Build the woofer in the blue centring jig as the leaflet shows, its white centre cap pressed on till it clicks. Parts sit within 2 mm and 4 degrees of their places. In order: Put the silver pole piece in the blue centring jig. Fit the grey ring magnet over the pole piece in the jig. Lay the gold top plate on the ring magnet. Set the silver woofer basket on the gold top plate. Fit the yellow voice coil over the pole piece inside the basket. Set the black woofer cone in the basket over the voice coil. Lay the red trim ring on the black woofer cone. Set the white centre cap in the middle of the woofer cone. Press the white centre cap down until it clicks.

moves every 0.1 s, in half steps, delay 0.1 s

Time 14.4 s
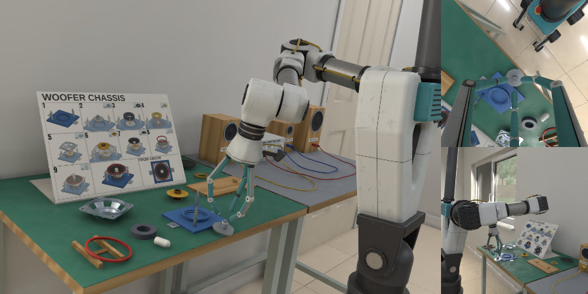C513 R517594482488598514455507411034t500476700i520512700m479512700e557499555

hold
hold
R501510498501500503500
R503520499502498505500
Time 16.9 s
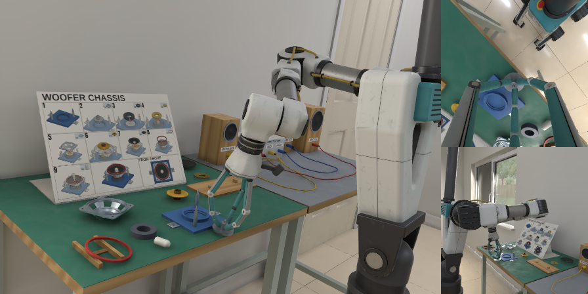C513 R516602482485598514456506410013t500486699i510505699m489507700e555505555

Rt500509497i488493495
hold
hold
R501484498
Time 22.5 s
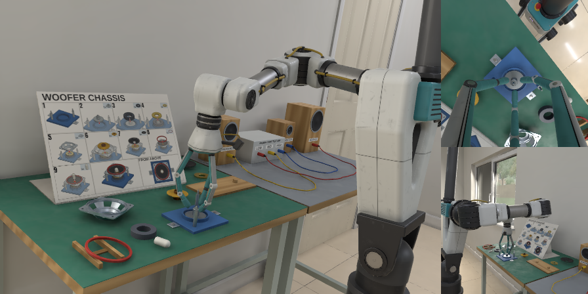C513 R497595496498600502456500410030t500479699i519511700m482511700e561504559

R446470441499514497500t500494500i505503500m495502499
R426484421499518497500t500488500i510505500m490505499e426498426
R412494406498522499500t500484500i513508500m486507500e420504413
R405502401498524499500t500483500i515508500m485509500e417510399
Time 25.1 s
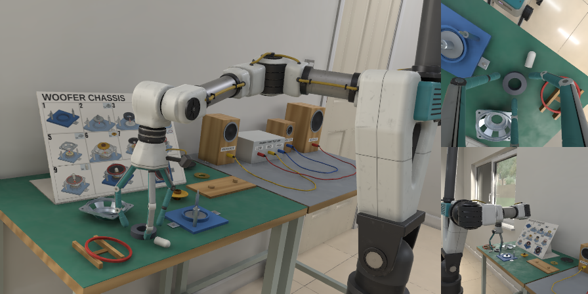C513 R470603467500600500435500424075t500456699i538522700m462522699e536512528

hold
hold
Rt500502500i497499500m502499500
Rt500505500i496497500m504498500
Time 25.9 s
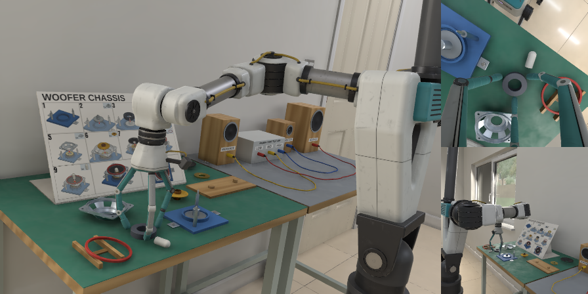C513 R470604467500600500435500424062t500463699i532518700m467519699e536511528

Rt500504500i495498500m504498500
Rt500504500i499500500m504497500
Rt500504500m504497500
Ri494496498m504497499
Rt500509498i485491496m512493497
Rt500515496i478487493m520489494
Rt500517496i478487494m521488494
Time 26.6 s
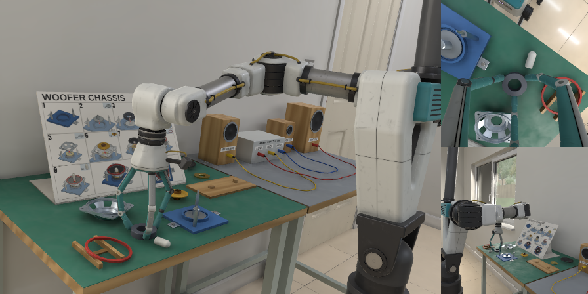C513 R470604467500600500435500424053t500467699i528517699m471517699e536511528

Rt500516496
hold
Ri478486494
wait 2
R501482498
R503464503
R508446520500496500500
R519438543500492500500
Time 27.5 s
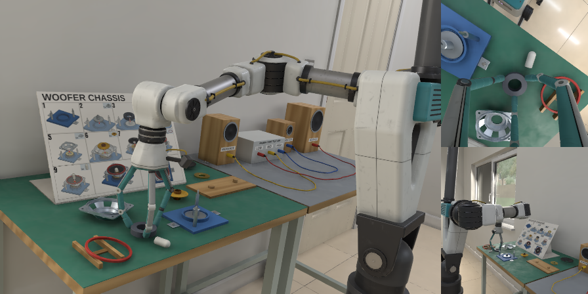C513 R470601467500600500435500424053t500468699i528517699m471517699e536509530

R536442572500488500500
R557450592500486500500i479486494m521489494
R575464600500486500500e575468600
R589474597500486500500
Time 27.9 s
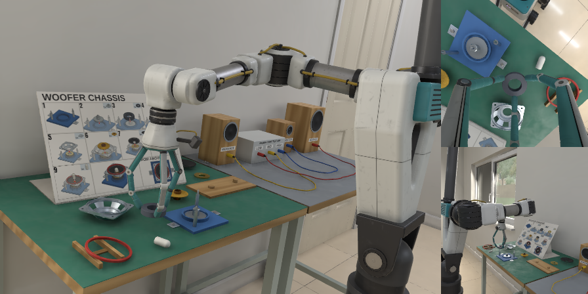C513 R475593477500600500439500421053t500468699i528517699m471517699e542505539

R599488581501486498500
R598498564501488498500
R580514543501490498500
R557526526
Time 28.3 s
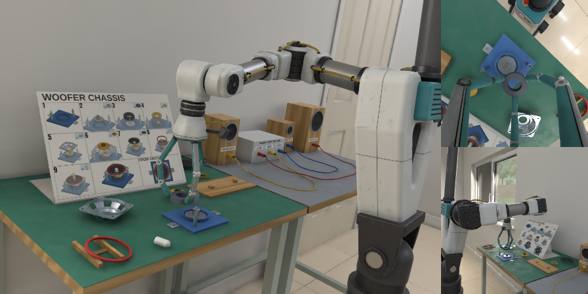C513 R490590492499600500446499416053t500468699i529517699m472517699e556501555

R530534511501496498500
R512534502
R503524497
hold
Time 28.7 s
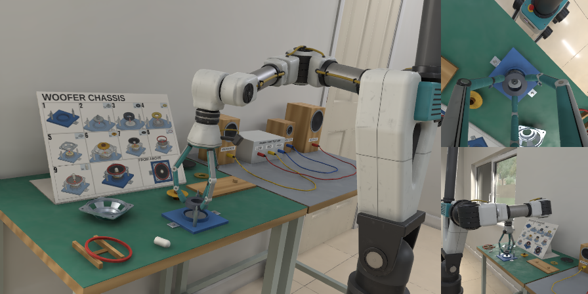C513 R498595496500600500448500415053t500468699i529517699m472517699e561504560

hold
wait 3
R501500498
R501502498502500501500
R501506498
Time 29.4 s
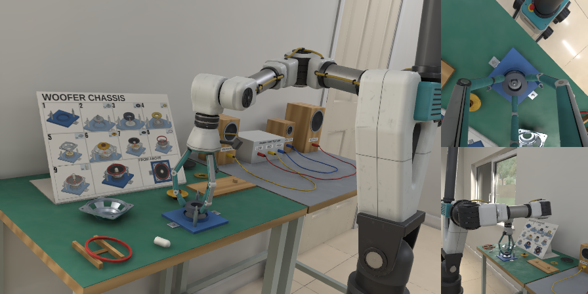C513 R498597496500600500448500414053t500468699i529517699m472517699e561505560

R501508498
R501510498
R501510498
R501510498
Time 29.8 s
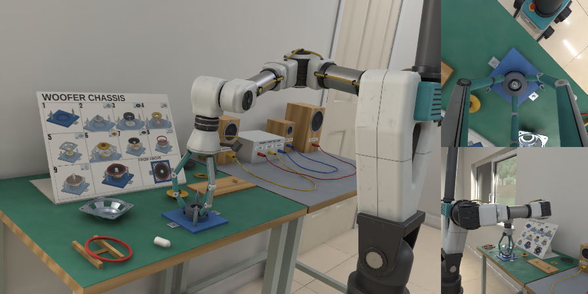C513 R498599496500600500448500414053t500468699i529517699m472517699e561506560

R499510497
Re500500500
hold
R501500498
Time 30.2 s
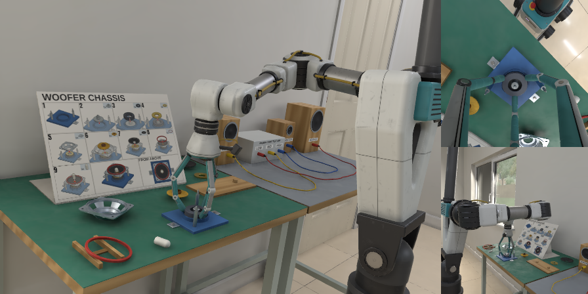C513 R497600496500600500448500414053t500468699i529517699m472517699e560507559

hold
hold
Rt500507499i489493498m511494498
Rt500499500i500499500m500500501
Ri501500500m499500500
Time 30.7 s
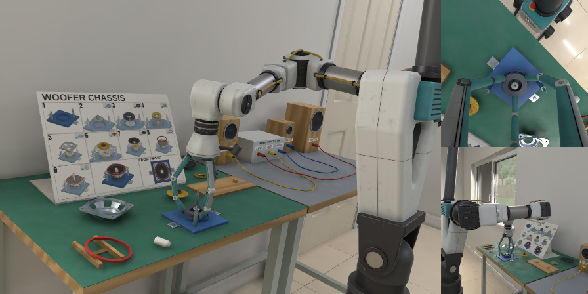C513 R498600496500600500448500414053t500468699i529517699m472518699e560507559

Rt500499500i501501500m499501500
Rt500499500i501501500m498501500
Rt500498500i502501500m498501500
Rt500494500i506503500m494503500
Rt500494500i507504500m493503500
Ri505503500m495502500
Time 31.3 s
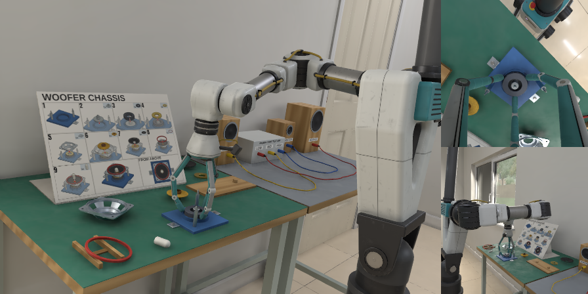C513 R498601496500600500448500414061t500464699i532519699m468520699e560507559

Ri501500500m499500500
R501492498
R501482498
R501464498t500501500i498499500m502499500
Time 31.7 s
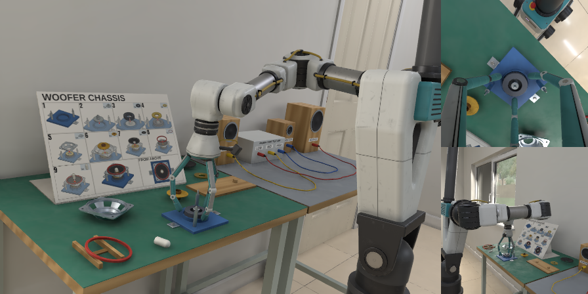C513 R498600496500600500448500414070t500460699i537521699m464521699e560507559

R499446496t500506500i493496499m507495499
R499442508t500501500i498499500m502499500
R500452530t500498501i501501501m499501501
R500466561i503502501
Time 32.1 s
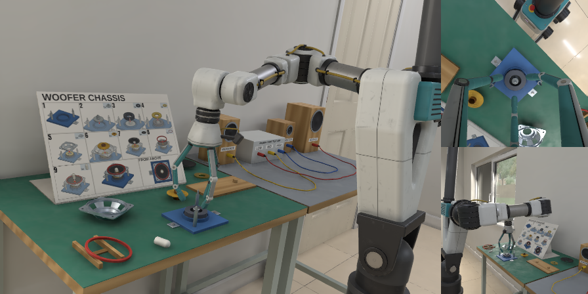C513 R497592497500600501448500414062t500462699i533519699m468519699e561503560

R501478589m498501500
R500484610e558492539
R500488621
R501492625
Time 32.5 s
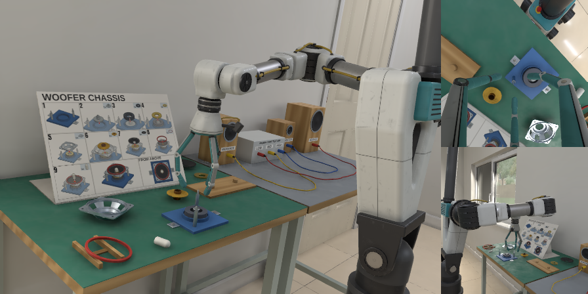C513 R497589512500600500448500414068t500459700i535520700m465520699e569501565

R500494627
R499496629
R499498629e550508526
R500500627e543508522
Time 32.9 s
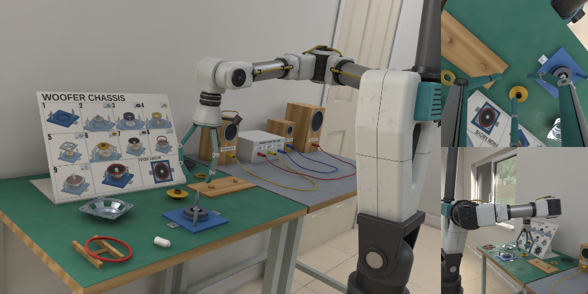C513 R497588534500600500448500414068t500459700i535520700m465520699e579501571

R500500627e536506517
R500502627e533506514
R500504627
R500508627
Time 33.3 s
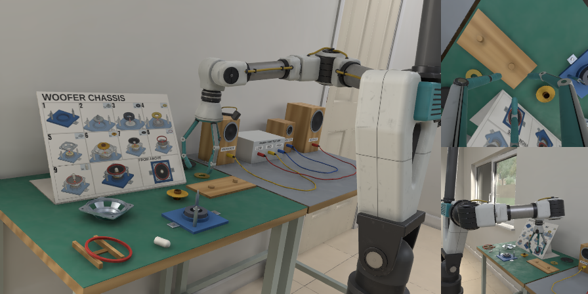C513 R497589559500600500448500414068t500459700i535520700m465520699e587502575

R501512625
R499516618
R500520604
R500526578
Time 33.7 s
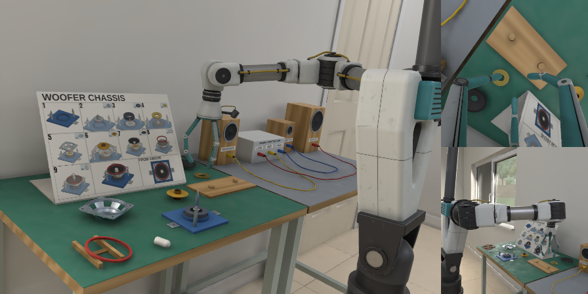C513 R497591578500600500448500414068t500459700i535520700m465520699e589505576

R500530549
R500526523
R500516506
hold
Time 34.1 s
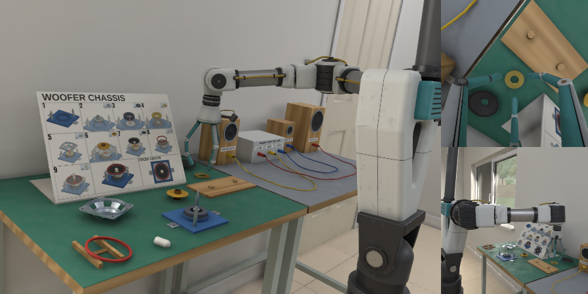C513 R497596587500600500448500414068t500459700i535520700m465520699e588509576

R499498497500500500500
hold
hold
R499510496e496502499
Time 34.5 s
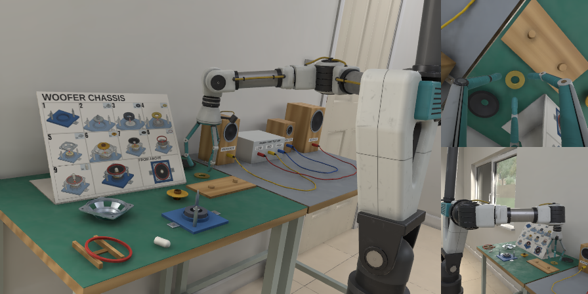C513 R497597587500600500448500414068t500459700i535520700m465520699e588509576

R499524496
R498534495
R499536497
R499528497
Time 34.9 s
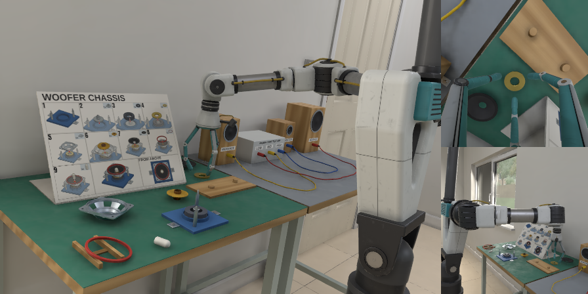C513 R497601587500600500448500414068t500459700i535520700m465520699e587510575

R501518496
hold
R501500498
hold
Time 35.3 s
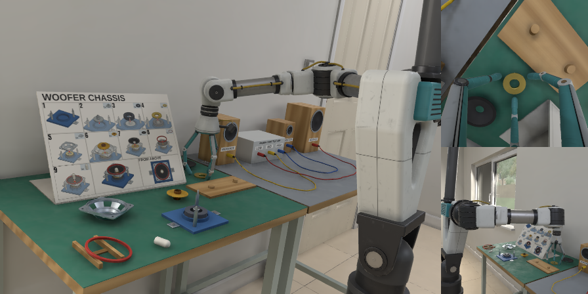C513 R497604587500600500448500414068t500459700i535520700m465520699e587512575

Rt500503500i497498500m502498500
Rt500506500i496497500m504497500
Ri495497500
Rt500506500i495497500m504498500
Rt500506500i495498500m504498500
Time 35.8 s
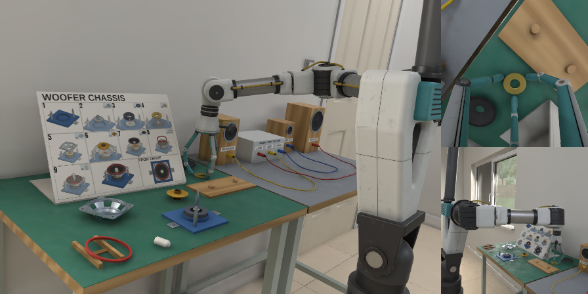C513 R497604587500600500448500414058t500465700i531517700m469518699e587512575

Rt500506500i495497500m504498500
Rt500506500i499500500m504498500
Rt500500499m504498500
Rt500503499i498498499m501499500
Rt500506498i491494498m506496498
Rt500509498i489493497m508495498
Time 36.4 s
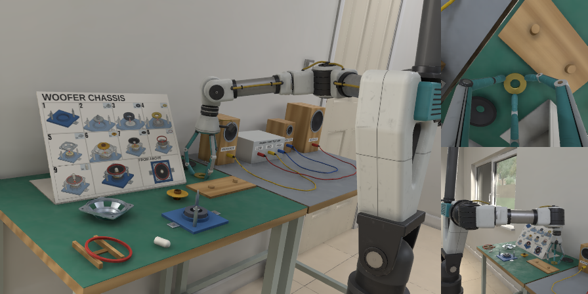C513 R497604587500600500448500414050t500470700i528517700m473516700e587512575

Rm509495498
Rt500506499i492495498m507496499
Rt500507499i490495498m509495498
Ri490494498
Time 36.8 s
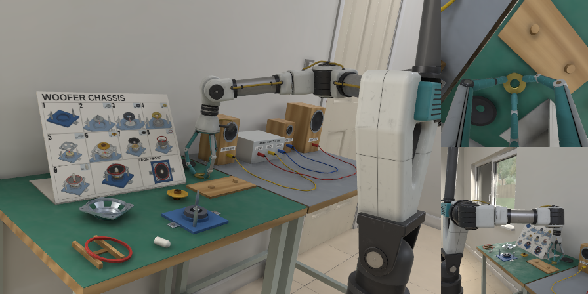C513 R497604587500600500448500414041t500475698i524514699m476513699e587512575

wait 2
R501484496
R501464492
R502436477
R501418456e508458501
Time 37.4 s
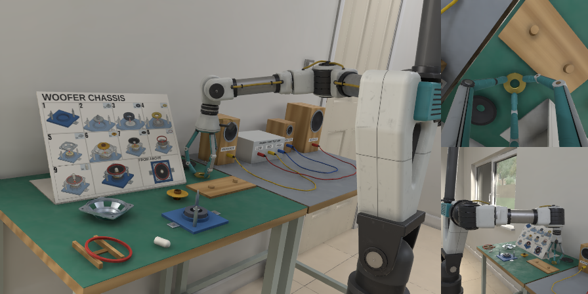C513 R497601586500600500448500414041t500475699i524514699m476513699e587510576

R501416424e504456499
R500424398e503456497
R502440378e499464496
R502452367
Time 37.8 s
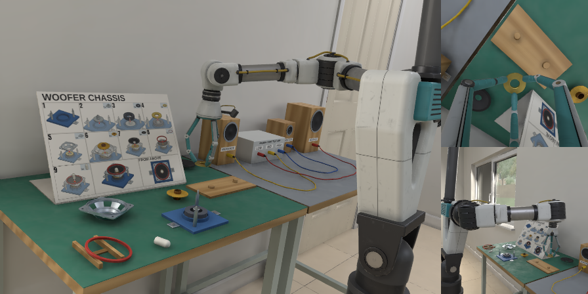C513 R497589577500600500448500414041t500475699i524514699m476513699e588504576

R503466363
R502474361
R503482359
R503486359e460484480
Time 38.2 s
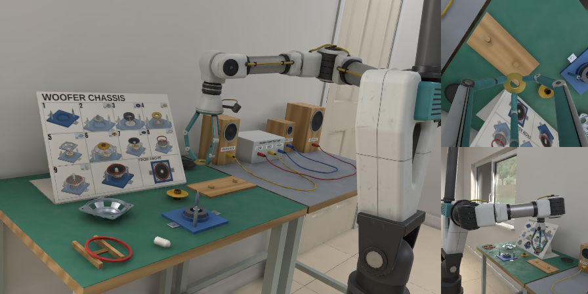C513 R497583554500600501448500414041t500475699i524514699m476513699e586499574

R501492358e454484475
R501498358
R503504359
R503510359
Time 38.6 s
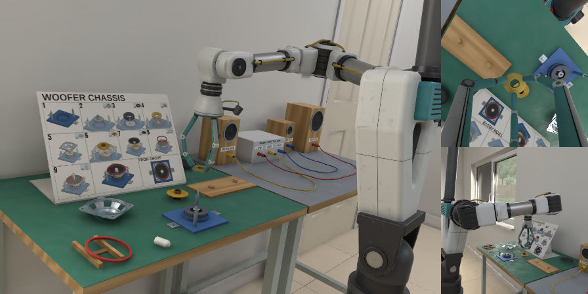C513 R497581531500600501448501414041t500475699i524514699m476513699e579497570

R504520362
R502528367e434510458
R501538388e443516463
R501544413e454520469
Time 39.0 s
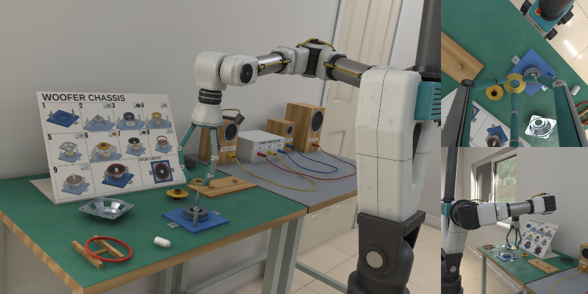C513 R498585508500600501448500414041t500475699i524514699m476513699e568497564

R501546448
R503542473
R503528491
hold
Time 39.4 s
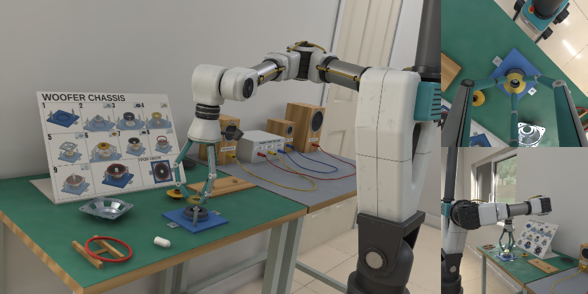C513 R498592496500600500448500414041t500475699i524514699m476513699e561501559

hold
hold
R501500498
R499504497
R499508496
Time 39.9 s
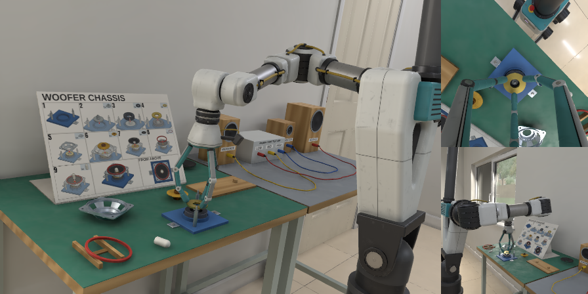C513 R498594496500600500448500414041t500475699i524514699m476513699e561502560

R499510496
R501510496
R501510498
R501510498
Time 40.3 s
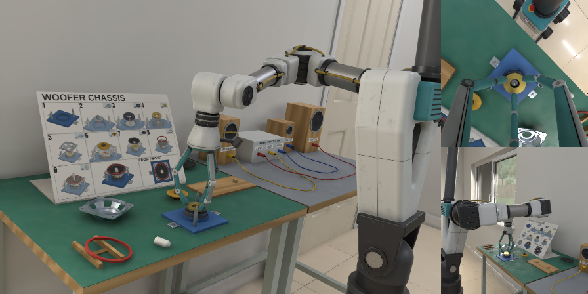C513 R498596496500600500448500414041t500475699i524514699m476513699e561504559

R501508498
hold
hold
R501498498
